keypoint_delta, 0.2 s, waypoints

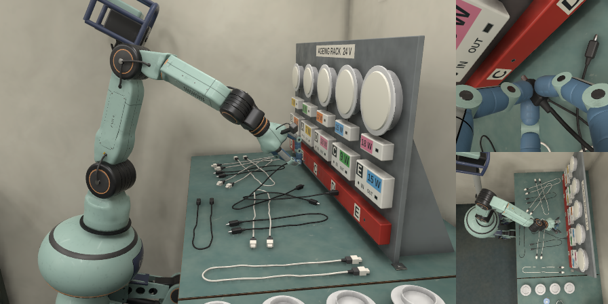R 193 326 990, 70 69 20, -64 72 -26, 6, tips 0 -8 142, 12 5 144, -11 4 144. Base. Camera 1252, -1 29 96, 100 4 0

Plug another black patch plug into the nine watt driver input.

R510493471507498469514491477t500503499i480496488m520496488 B500500500
